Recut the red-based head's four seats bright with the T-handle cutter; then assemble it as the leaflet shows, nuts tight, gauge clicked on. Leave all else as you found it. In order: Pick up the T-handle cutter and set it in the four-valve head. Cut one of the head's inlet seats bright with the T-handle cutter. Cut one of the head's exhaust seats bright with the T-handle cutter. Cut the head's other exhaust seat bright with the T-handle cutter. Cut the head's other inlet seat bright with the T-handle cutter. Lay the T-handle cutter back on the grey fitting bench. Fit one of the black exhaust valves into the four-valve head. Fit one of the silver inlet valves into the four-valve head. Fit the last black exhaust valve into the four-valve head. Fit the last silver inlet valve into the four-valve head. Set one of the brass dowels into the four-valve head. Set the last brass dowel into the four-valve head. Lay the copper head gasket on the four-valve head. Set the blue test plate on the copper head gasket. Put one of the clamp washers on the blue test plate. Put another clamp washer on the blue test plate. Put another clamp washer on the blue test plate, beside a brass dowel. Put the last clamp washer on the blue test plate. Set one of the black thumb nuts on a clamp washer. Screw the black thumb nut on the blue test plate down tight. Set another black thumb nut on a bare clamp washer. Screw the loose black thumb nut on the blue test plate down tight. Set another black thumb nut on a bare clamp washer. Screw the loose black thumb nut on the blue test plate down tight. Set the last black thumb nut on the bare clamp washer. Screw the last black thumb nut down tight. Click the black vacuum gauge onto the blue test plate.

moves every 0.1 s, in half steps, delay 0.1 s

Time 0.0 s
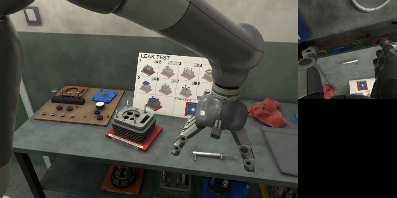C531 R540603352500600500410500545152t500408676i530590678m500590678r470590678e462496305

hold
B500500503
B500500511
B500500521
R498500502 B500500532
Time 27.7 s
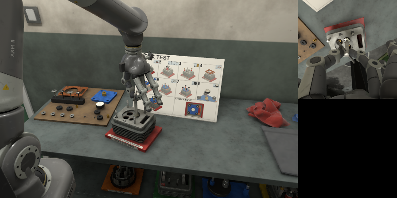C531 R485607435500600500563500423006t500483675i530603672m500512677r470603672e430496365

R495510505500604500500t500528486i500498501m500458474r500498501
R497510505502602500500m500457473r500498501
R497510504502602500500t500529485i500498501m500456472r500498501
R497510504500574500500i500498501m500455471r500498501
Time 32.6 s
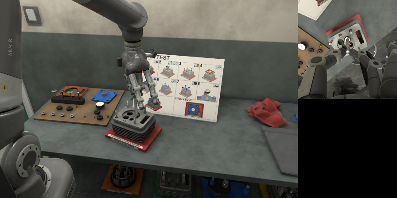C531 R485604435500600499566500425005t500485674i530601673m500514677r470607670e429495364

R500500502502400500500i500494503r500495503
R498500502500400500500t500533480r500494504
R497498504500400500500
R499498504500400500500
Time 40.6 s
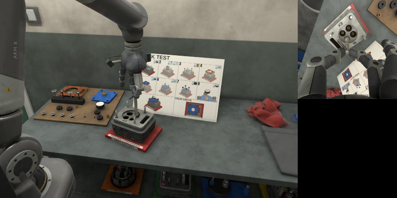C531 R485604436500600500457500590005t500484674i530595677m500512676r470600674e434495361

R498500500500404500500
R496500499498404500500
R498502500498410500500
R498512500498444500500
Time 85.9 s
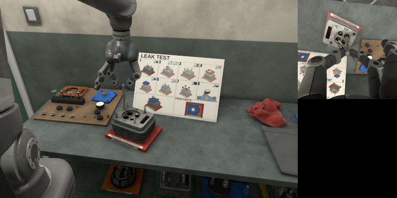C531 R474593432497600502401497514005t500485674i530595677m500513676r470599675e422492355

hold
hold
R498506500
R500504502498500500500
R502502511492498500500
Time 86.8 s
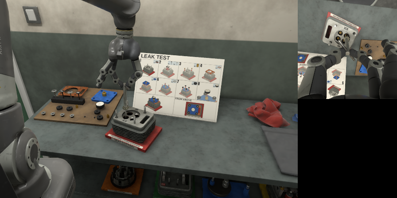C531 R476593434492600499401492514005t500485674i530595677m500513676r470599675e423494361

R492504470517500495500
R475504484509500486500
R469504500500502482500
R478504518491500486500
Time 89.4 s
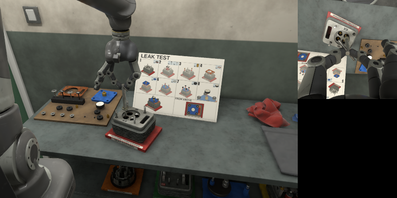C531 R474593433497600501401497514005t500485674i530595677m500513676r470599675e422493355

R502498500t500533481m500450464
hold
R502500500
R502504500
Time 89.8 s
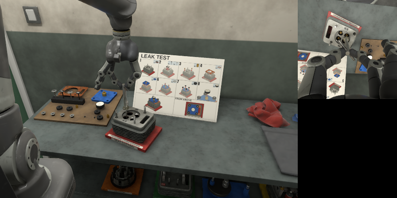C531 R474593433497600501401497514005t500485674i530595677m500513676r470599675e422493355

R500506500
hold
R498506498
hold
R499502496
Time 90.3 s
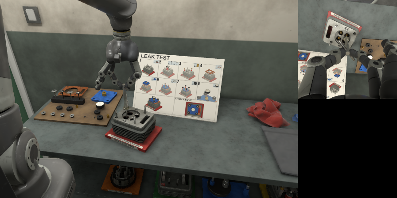C531 R475593433497600502401497514005t500485674i530595677m500513676r470599675e423492355

R499502496
R498502498
R496500497
R498500500
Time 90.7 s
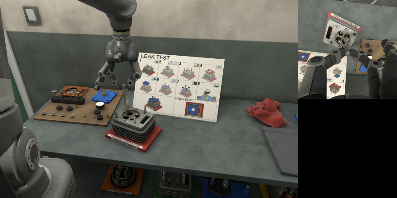C531 R475593432497600501401497514005t500485674i530595677m500513676r470599675e423492355

R498498500
hold
R498500500
R500502500
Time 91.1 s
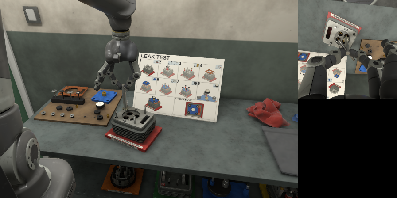C531 R474593432497600501401497514005t500485674i530595677m500513676r470599675e423492354

R500506500
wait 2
R500504502
R498502502
hold
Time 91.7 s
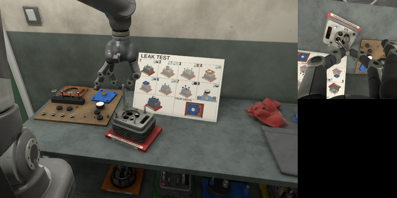C531 R474593432497600501401497514005t500485674i530595677m500513676r470599675e423492355

R498500502
R499498504
R500500502
R500502500
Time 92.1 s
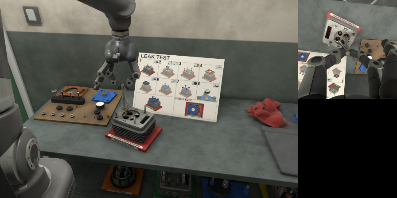C531 R474593433497600501401497514005t500485674i530595677m500513676r470599675e422492355

R500504498
R500506500
R500506502
R500506500
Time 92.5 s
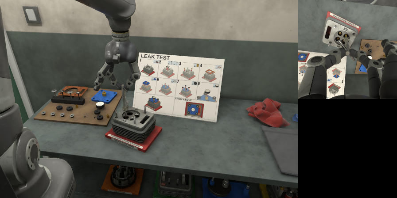C531 R474595433497600501401497514005t500485674i530595677m500513676r470599675e422493355

R500506500
R500506500
R500506500
R500506500
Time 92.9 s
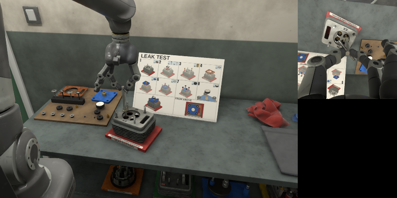C531 R474596433497600501401497514005t500485674i530595677m500513676r470599675e422493356

R500506498
R500508500
R500508500
R500506500
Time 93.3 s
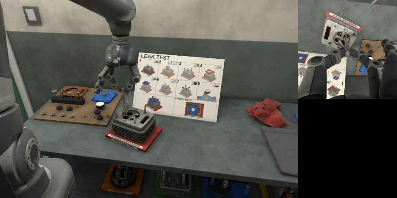C531 R474598433497600501401497514005t500485674i530595677m500513676r470599675e422493357

R500506500
R498504500498500498500
R498504500
R500504500500500500500
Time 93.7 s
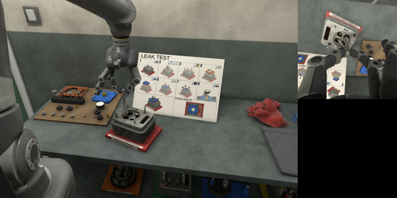C531 R474599433498600501401498514005t500485674i530595677m500513676r470599675e422493358

R500506500
R500506500
R498506500
R500506500
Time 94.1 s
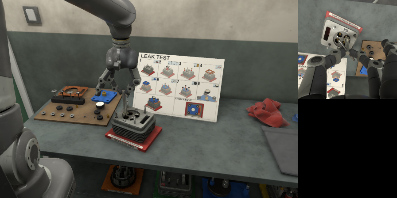C531 R474600433498600501401497514005t500485674i530595677m500513676r470599675e422493358

R500506500
R500506500
R500506500
R498506500
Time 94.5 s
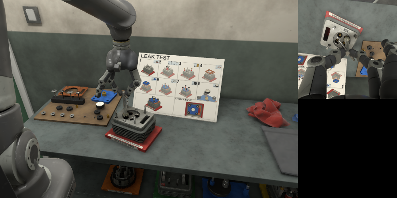C531 R474602433498600501401497514005t500485674i530595677m500513676r470599675e422493359

R498506500
R500506500
R500508500
R500508500
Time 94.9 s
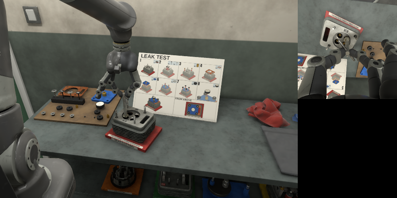C531 R474603433498600501401497514005t500485674i530595677m500513676r470599675e422494360

R500506500
R500504500
R500504500
hold
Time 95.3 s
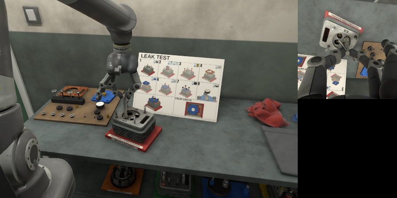C531 R474605433498600501401497514005t500485674i530595677m500513676r470599675e422494360

R500504500
R500506500
hold
R498508502
R500508500
hold
R500506500
hold
R500500500
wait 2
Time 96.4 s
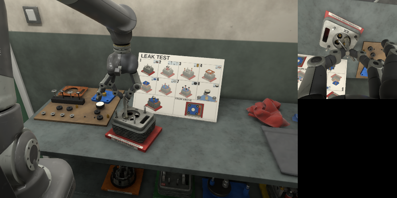C531 R474605433498600501401497514005t500485674i530595677m500513676r470599675e422494360

hold
hold
R500508500498500498500
R498514500499506496500
R498518500499542496500
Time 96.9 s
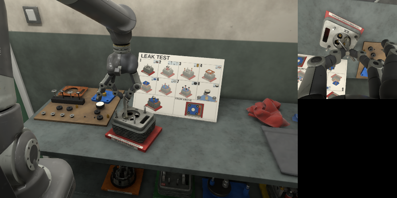C531 R474605433499600501401499515005t500485674i530595677m500513676r470599675e422494360

R500522500498582498500
R500522500498600500500t500534480m500451466
R500522500498604502500
R498522500498604502500
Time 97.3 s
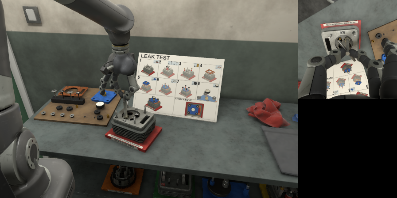C531 R474605433500600501433499574005t500485674i530595677m500513675r470599675e421494361

R498522500498602500500e481508525
R498522500498604500500
R498522500498606502500
R500522500500608502500
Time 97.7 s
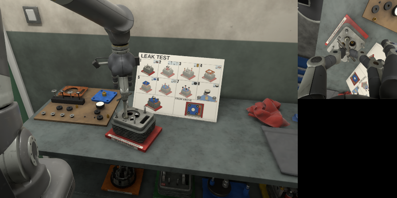C531 R474605433501600501494499600005t500485674i530595677m500513675r470599675e418494363

R498522502498608502500e471512531
R498522502498608502500e466516536
R498522502498612500500e464516537
R498522500500616500500e458520542
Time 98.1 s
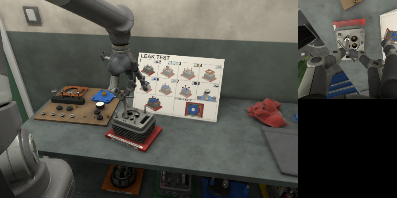C531 R474605433500600500576499565005t500485674i530595677m500513675r470599675e411496368

R498522502500618502500
R498522502500618502500
R500522500498618502500
R500524500498620502500e436552570
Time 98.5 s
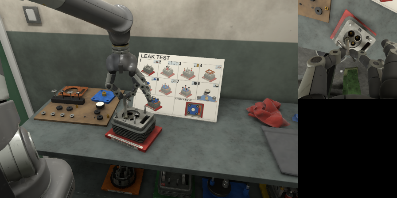C531 R474605432500600501600500494005t500485674i530595677m500513675r470599675e403500374

R500524502500620502500e435562574
R498524502500620500500
R500524500500620502500
R500524502500618502500
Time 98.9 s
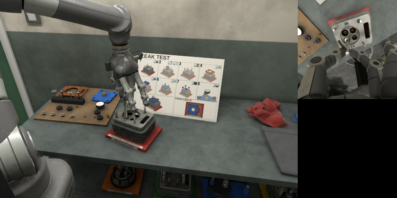C531 R474605433500600501548500412005t500485674i530595677m500513675r470599675e387515391

R500524500500618502500
R500524500500618502500
R500524502500584502500
R500524502500536502500
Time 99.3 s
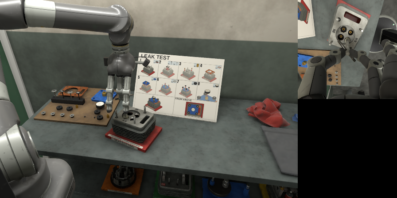C531 R474605433500600501477501403005t500485674i530595677m500513675r470599675e381527401

R500524500
hold
R500522500498502500500
R500512500
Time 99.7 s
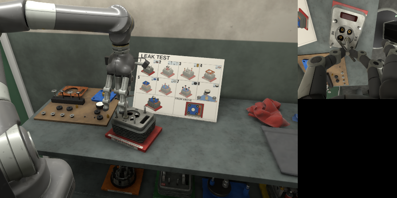C531 R474605433500600500469500405005t500485674i530595677m500513675r470599675e380531403

R500496500500500500500
R500492500500466500500
R500492500500418500500
R500494500500390500500
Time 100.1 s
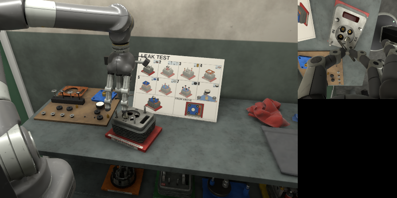C531 R474604433500600500488500401005t500484674i530595677m500513676r470599675e381528401

R500498500502384500500
R500498502502384500500
R500498500500384500500
R500498500500384498500
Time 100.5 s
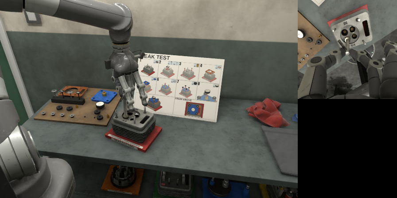C531 R474604433500600499577500436005t500484674i530595677m500513676r470599675e393508384

R500500500502386500500
R500498500502386500500
R500498500500384500500e553468452
R498498500500386500500
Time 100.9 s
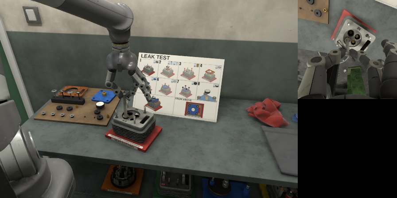C531 R474604432500600500598500520005t500484674i530595677m500513676r470599675e406498371

R500500502500390500500
R500500500500392500500
R500498500500394502500
R498498500500396502500
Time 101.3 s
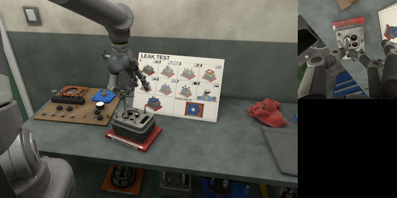C531 R474604433500600500551500586005t500484674i530595677m500513676r470599675e415495364

R500500500500398500500
R500500500500400500500e511498494
R498500500500400500500
R498500500498400500500
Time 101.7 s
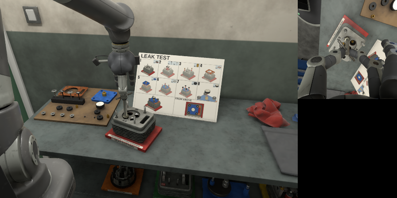C531 R474604433500600500485500599005t500484674i530595677m500513676r470599675e418494362

R500498500498400500500
R500498500498400500500
R500500500500400500500
R500502500500400500500
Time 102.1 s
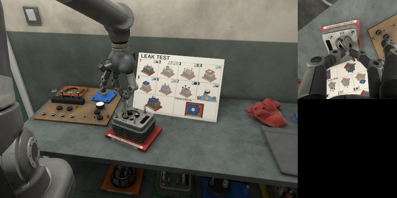C531 R474604433500600500415500552005t500484674i530595677m500513676r470599675e421493360

R500504500498412500500
R500512500498450500500
R500520500500498500500
R500518498500552500500
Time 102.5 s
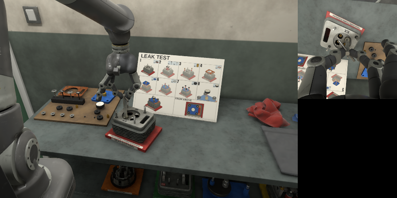C531 R474605433500600500401500517005t500485674i530595677m500513676r470599675e422494360

R500522500498588500500e486506519
R500522500498602500500e481508521
R498522500498604500500e484508519
R498522500498606500500e483508521
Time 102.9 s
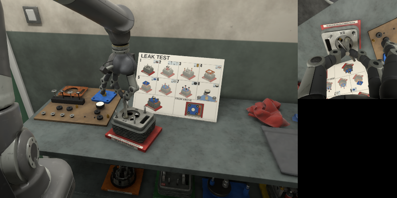C531 R474605433500600501428500570005t500485674i530595677m500513675r470599675e420494362

R500522500498606500500e481508523
R498522500500606500500e481508525
R498522500500606502500e478508526
R498522500498610502500e475512530
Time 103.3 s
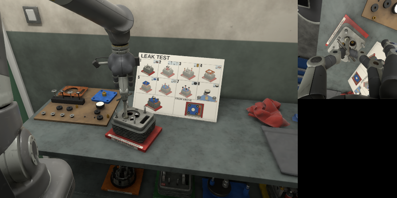C531 R474605433500600501508499600005t500485674i530595677m500513675r470599675e416495365

R498522502498612502500e469514532
R498522500498614500500e464516537
R498522500500616500500e456520542
R498522502500618502500e451526549
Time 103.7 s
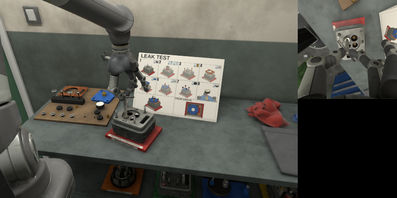C531 R474605433501600500573499569005t500485674i530595677m500513675r470599675e411496368

R498522500498620502500e445534556
R500522500498620502500e440542561
R498522502500620500500e437550567
R498524500500620500500e439558569
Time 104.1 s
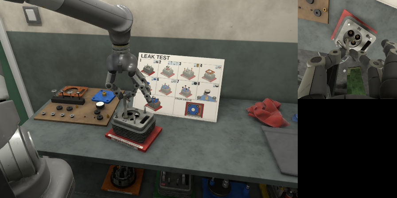C531 R474605433500600500599500487005t500485674i530595677m500513675r470599675e400502378

R500524500500622502500e442568572
R500522500500620502500e448576573
R500522502498620500500
R500524500498620500500
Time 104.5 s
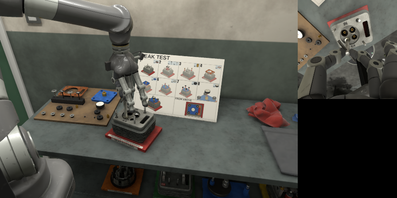C531 R474605433501600500542500409005t500485674i530595677m500513675r470599675e385520395

R500524500500620502500
R500522500502612502500
R500522500500572500500
hold
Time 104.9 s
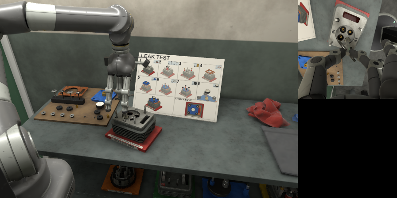C531 R474605433501600500471500404005t500485674i530595677m500513675r470599675e379534405

hold
hold
R500506500
R500492500500494502500
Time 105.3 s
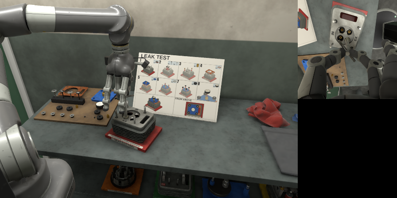C531 R474605433500600500469500405005t500485674i530595677m500513676r470599675e379534405

R500492500500454500500
R500492500500408500500
R500496500500388500500
R500498500502384500500
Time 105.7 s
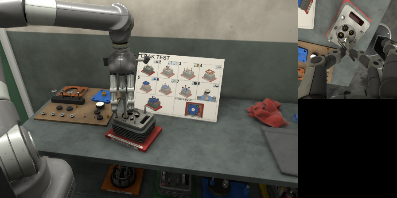C531 R474604433500600499516499401005t500485674i530595677m500513676r470599675e382526400

R498498500502384500500
R500498500502384500500
R500498502500386500500
R500498502500386500500
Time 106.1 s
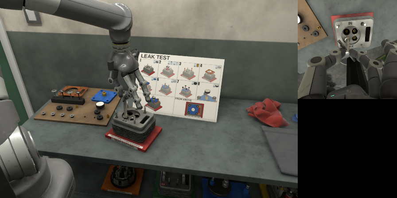C531 R474604433500600499592500460005t500484674i530595677m500513676r470599675e395506382

R500498500502384500500e557456442
R500498500502384500500
R500500500500386500500
R498500500500386502500
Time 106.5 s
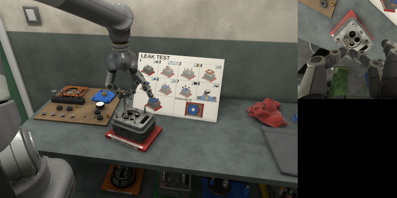C531 R474604433500600500593500536005t500484674i530595677m500513676r470599675e405499372

R500498500500386502500
R500498500500390500500e529490477
R498498500500392500500
R498500500500394500500
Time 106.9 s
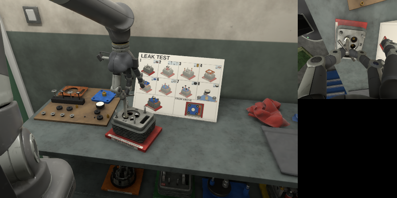C531 R474604433501600500533500594005t500484674i530595677m500513676r470599675e414495365

R500500500500398502500
R500500500498398500500
R500500500498398500500
R500500500500400500500
